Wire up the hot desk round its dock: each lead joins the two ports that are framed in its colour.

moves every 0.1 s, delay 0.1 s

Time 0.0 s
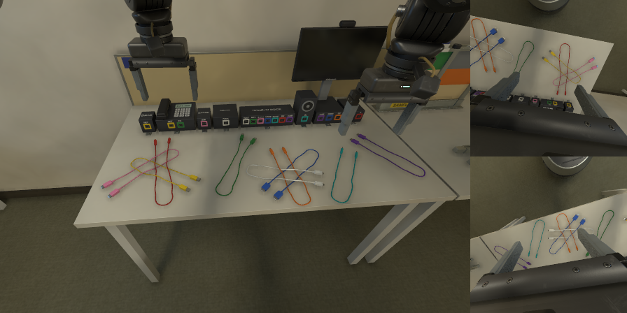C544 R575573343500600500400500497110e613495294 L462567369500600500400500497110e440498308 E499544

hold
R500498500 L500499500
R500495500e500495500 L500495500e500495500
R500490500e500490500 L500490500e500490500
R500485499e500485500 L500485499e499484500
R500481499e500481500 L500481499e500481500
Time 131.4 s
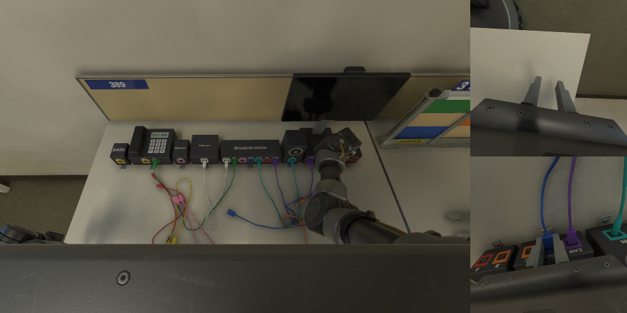C560 R592701358499599517400499498019e561633284 L370692268500600501401500516030e441644236 E500560

R501500500
R500500498 L500500502
R500500498
R500500498
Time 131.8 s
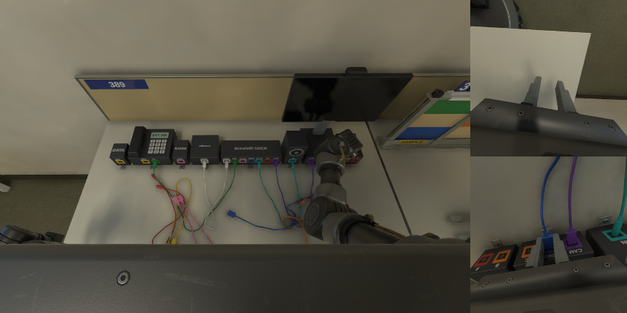C560 R592701356500598519400500498019e560634280 L370692267500600500401500516030e440644234 E500560

R501500498 L501500500
R501500498500500500500
R501500497500500500510
R501500497500500500508 L500499500
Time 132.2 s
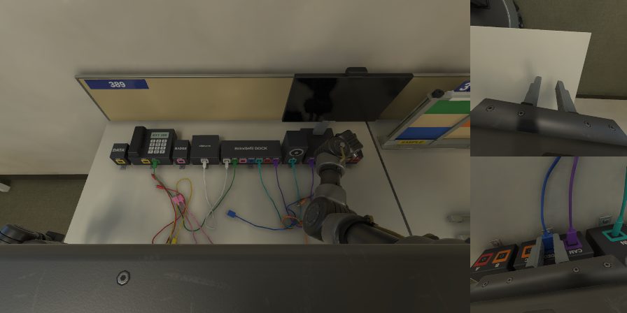C560 R592701356500598519400500498019e560634280 L370692267500600500401500516030e441644234 E500560

hold
hold
R499500500 L500500499
R499500501e505502496
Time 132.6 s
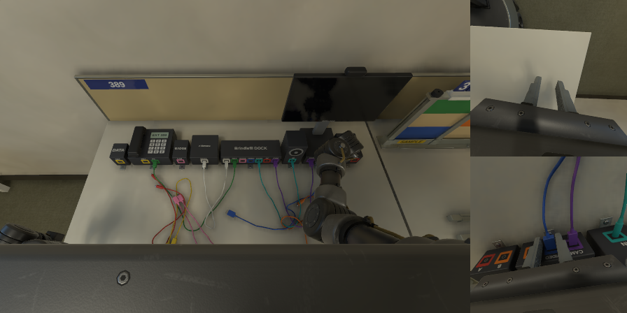C560 R593701356500598519400500498027e560634280 L370692268500600500401500516030e440644235 E500560

Re510506490
Re513507487
Re513506487
Re513505489
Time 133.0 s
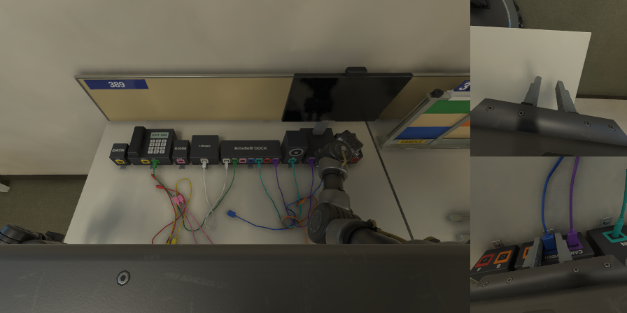C560 R592701356500598519400500498027e565636275 L370692267500600500401500516030e441644234 E500560

R500499500500500500505e512505490
R499489497e510505488
R496477493501498500500
R484475481505495496500
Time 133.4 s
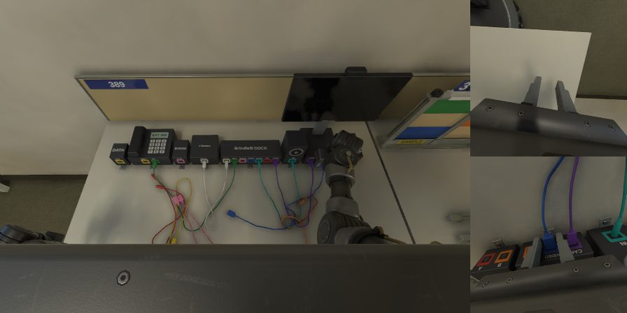C560 R592698355500598519400501498032e569638270 L370692267500600500401500516030e441644234 E500560

R468479470510492492500
R454487464513488491500
R447492464514484493500
R444497468509481497500
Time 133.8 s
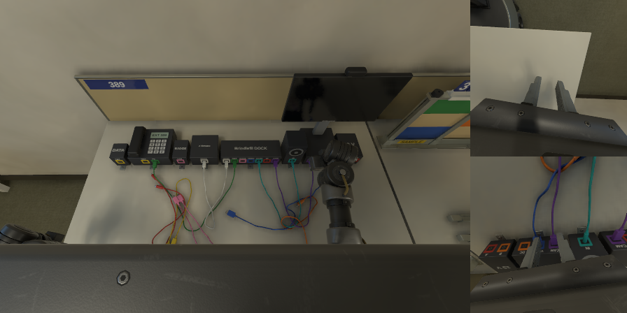C560 R578691343507594533402512485032e570644245 L370692267500600500401500516030e441644235 E500560

R443499471503479501500
R442501474499477503500
R441501474498476503500
R442500473499476502500
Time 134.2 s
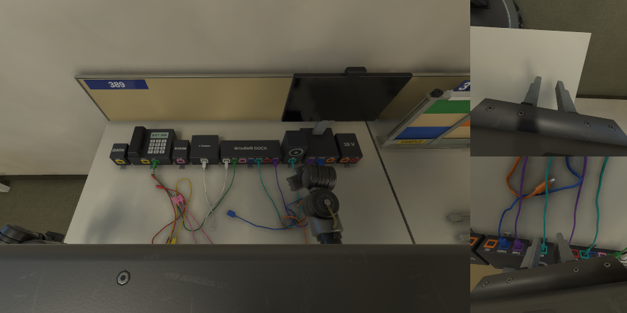C560 R554690330495593537411513457032e563644232 L370692267500600500401500516030e440644234 E500560

R443499473499477501500
R444500473498477500500
R443500474497477500500
R443501474495479501500
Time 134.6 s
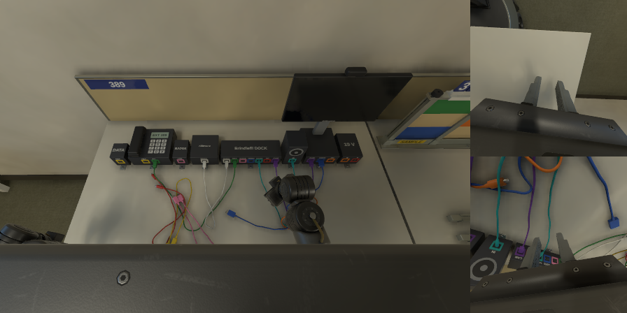C560 R531690319483593531430511429032e562643228 L370692267500600500401500516030e441644235 E500560

R443502474493480501500
R446509475492482500500
R453516478492485500500
R466518484495491500500
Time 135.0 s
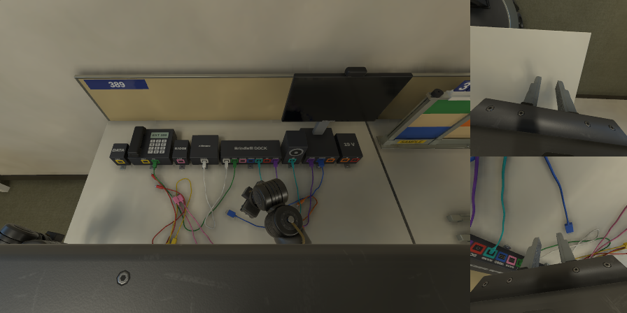C560 R508693308476596517452503412032e556643230 L371692267500600500401500516030e441644234 E500560

R477515489498495500500
R489508495
R497502498
R500500500
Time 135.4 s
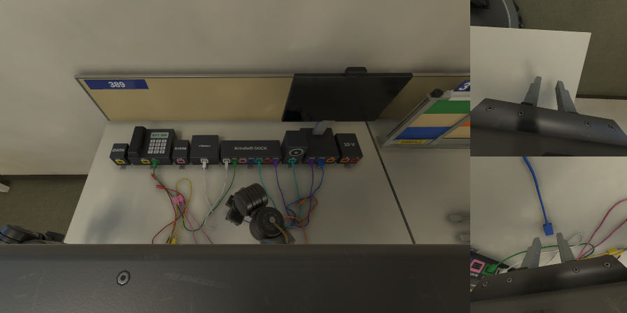C560 R500698304475596512458501409032e554643232 L370692267500600500401500516030e441644234 E500560

hold
R500501500
R499509501500501500500
R499519501
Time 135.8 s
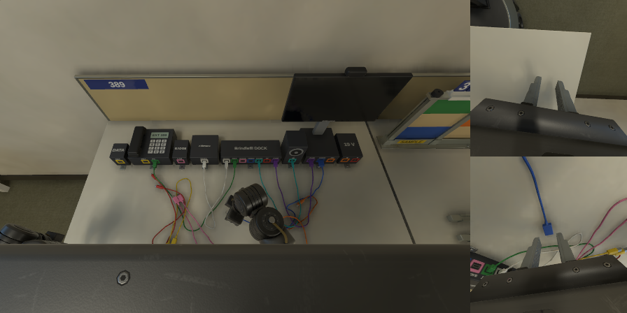C560 R499698304475596512458500409032e554643232 L370692267500600500401500516030e441644234 E500560

R499523501500501501500
R500520500
R500512499
R500505500
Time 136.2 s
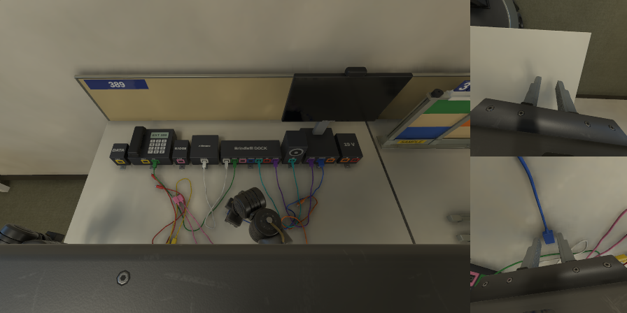C560 R499707304475596512457500410032e553643232 L370692267500600500401500516030e441644234 E500560

hold
hold
R500500500500500500468
hold
hold
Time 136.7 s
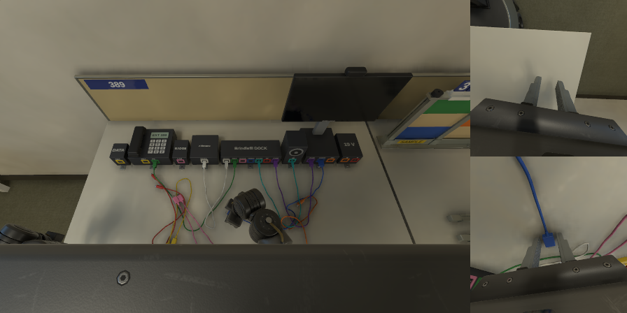C560 R499707305474596512457500410032e553643232 L370692267500600500401500516030e441644234 E500560

hold
hold
hold
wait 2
R500486500500501500500
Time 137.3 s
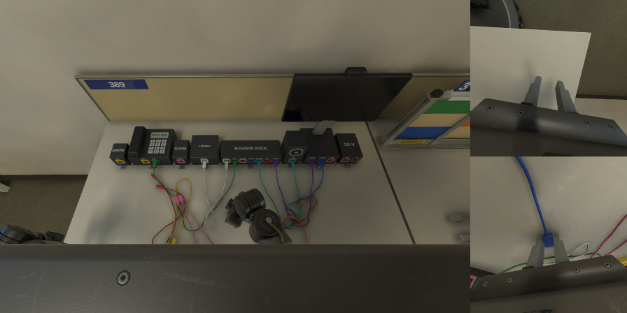C560 R499707305474596512457500410019e553643232 L370692267500600500401500516030e441644234 E500560

R501471501500503500500
R504460508500512500500
R510459518499523499500
R517472532499533500500
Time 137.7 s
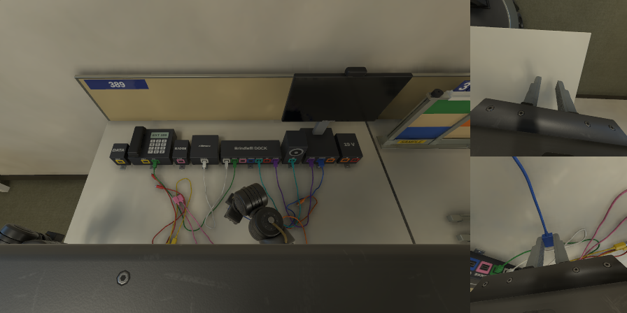C560 R501693308477596516442500418019e557643235 L370692267500600500401500516030e441644235 E500560

R523487545499540500500
R525497551499544500500
R524500553500544499500
R523504551500540499500
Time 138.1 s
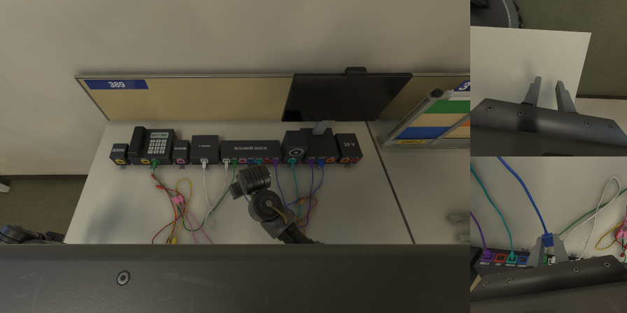C560 R510690328490596525406500466019e561643253 L370692267500600500401500516030e440644234 E500560

R522508549500533500500
R517513543500520500500
R512518535501509500500
R507520525501503500500
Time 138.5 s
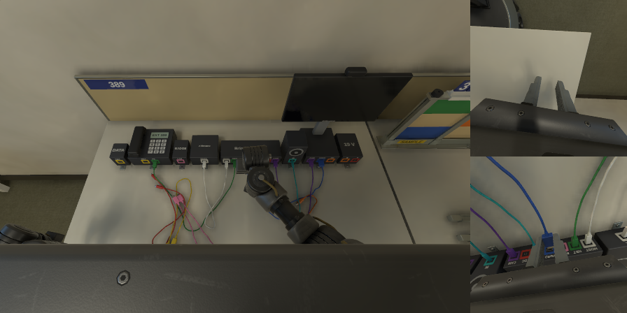C560 R518695346499596527400500498019e554639265 L370692267500600500401500516030e441644234 E500560

R504519515
R502511507
hold
hold
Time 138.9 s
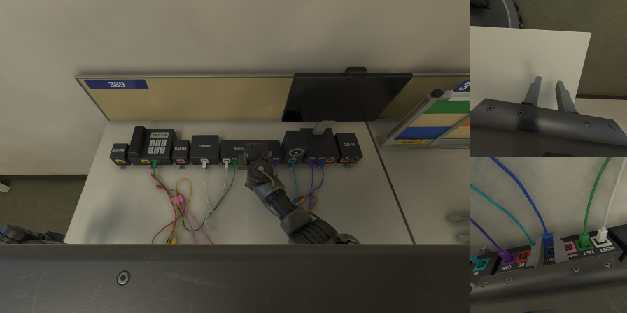C560 R519700350499596527400500499019e551638267 L370692267500600500401500516030e441644234 E500560

hold
hold
hold
hold
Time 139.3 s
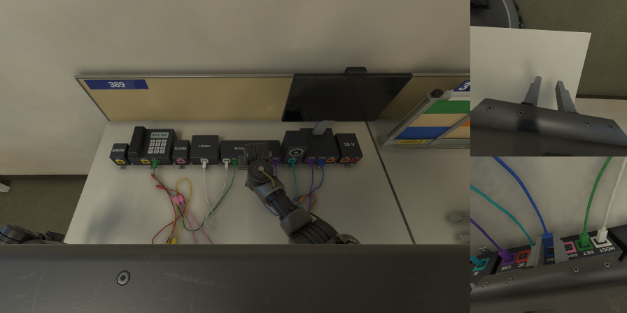C560 R519700350499596527400500499019e551638267 L370692267500600500401500516030e441644234 E500560

hold
R500500502e504499504
R500500505500499499500e505499506
R500500506e503499507 L500500500
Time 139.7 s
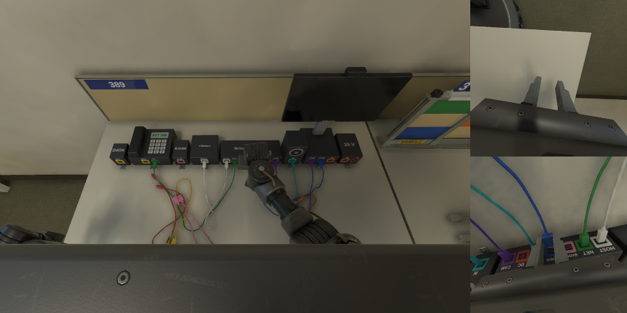C560 R519700351500596527400500498019e552638268 L370692267500600500401500516030e441644235 E500560

R499500505e501499505
R499500507e500498506
R500500509e498497507
R500500510e497496508
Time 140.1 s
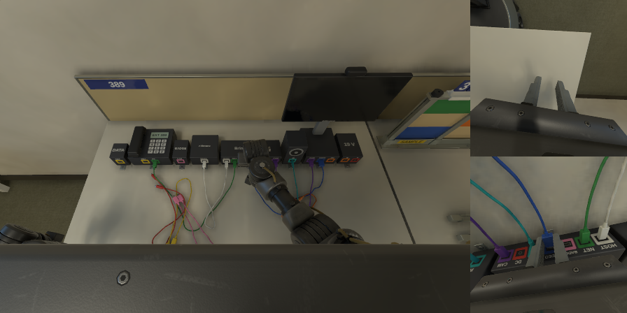C560 R519700354500596527400501498019e552637271 L370692268500600500401500516030e441644235 E500560

R500500514e498495510
R500500517e499495512
R500500518e500495511
R500500515
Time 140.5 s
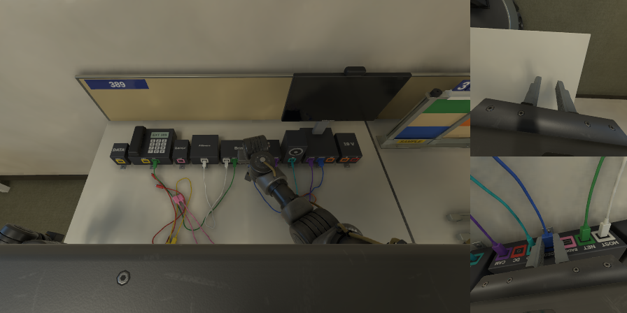C560 R518700356500597524400501498019e551635275 L370692268500600501401500516030e441644236 E500560

R500500514
R500500509
R500500504
R500500501
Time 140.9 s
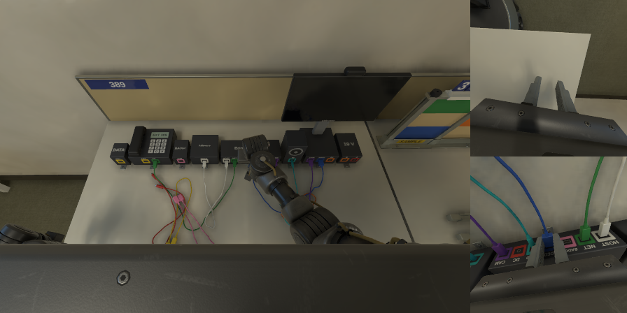C560 R518700356500597525400501498019e552636273 L370692268500600500401500516030e441644235 E500560

R500500498
R500500498
hold
hold
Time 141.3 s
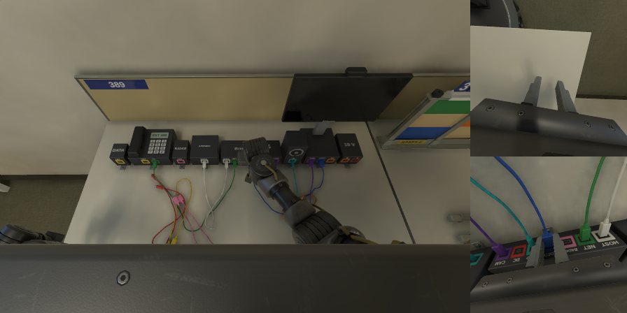C560 R519700355500596527400500498019e553637271 L370692267500600500401500516030e441644234 E500560

R500500498500500500510
R500500498500500500508
hold
hold
R501493496500500500487
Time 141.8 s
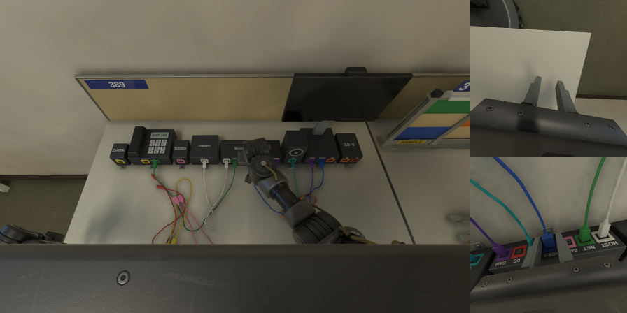C560 R519700355500596528400500498029e553637271 L370692267500600500401500516030e441644235 E500560

R504481491499500500500
R514475480498501500500
R531479465496503500500
R545487459494504500500
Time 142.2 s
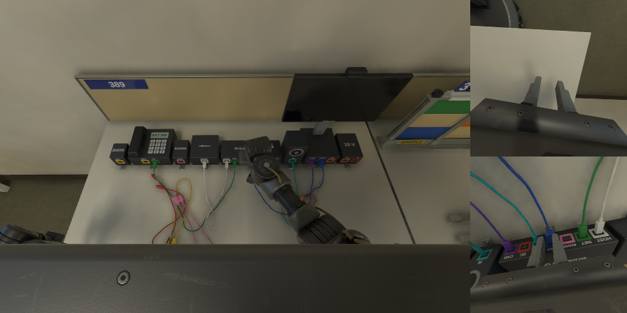C560 R523693348500597526400500499016e561640265 L371692267500600500401500516030e441644234 E500560

R555494463492504500500
R560498469491505500500
R563500472491505500500
R564501473491505501500
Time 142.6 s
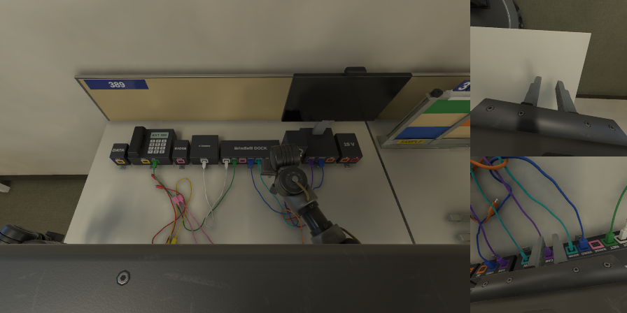C560 R545690334501599515400500505016e571643252 L370692267500600500401500516030e440644234 E500560

R563501473491506501500
R560506474492505500500
R556515476493504500500
R546520480495503500500
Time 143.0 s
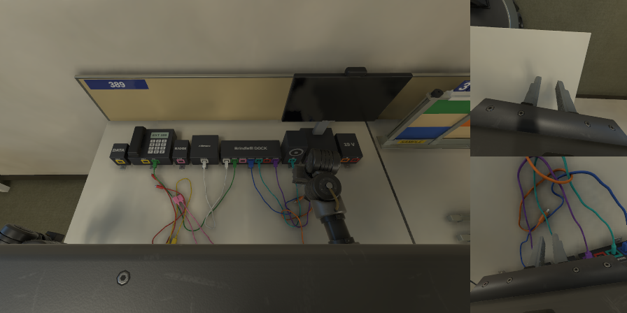C560 R570692324500600504401500512016e572644244 L370692267500600500401500516030e440644235 E500560

R533519486497502500500
R519514492
R508507496
hold
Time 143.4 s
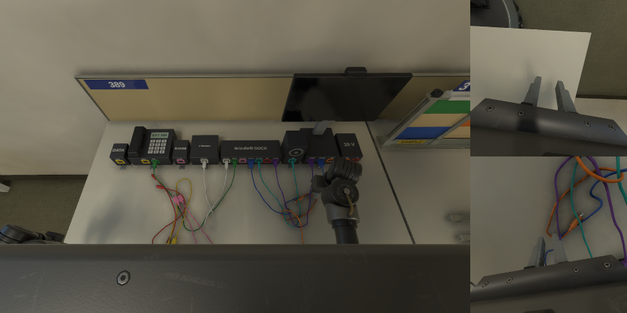C560 R583698319500600500401500514016e571644242 L370692267500600500401500516030e441644234 E500560

hold
hold
hold
hold
R499502499499506500500
